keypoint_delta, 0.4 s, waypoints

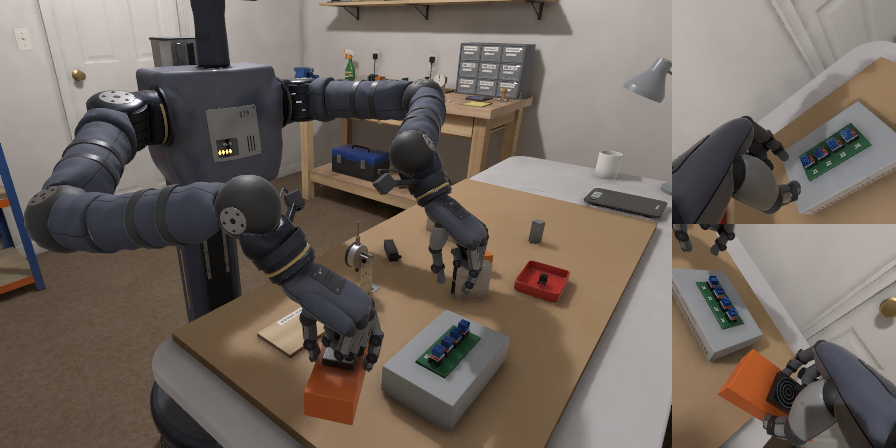R 8 380 436, -1 100 -2, 97 0 -23, 34, tips 16 14 124, 16 80 125, 6 45 62, -10 43 56, -22 41 51. L 195 383 622, 1 100 -3, -75 3 67, 15, tips 15 -25 124, 15 -68 126, 7 -42 71, -10 -42 63, -22 -39 57. Base. Camera 1282, 0 41 91, 100 -1 0

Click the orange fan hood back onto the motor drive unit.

R558497541519501509474500486t502534491i504465490m500500500r500500500l500500500 L529499600495499509502501503t500500500i500501500m499499503r500501502l500500503 B500500500
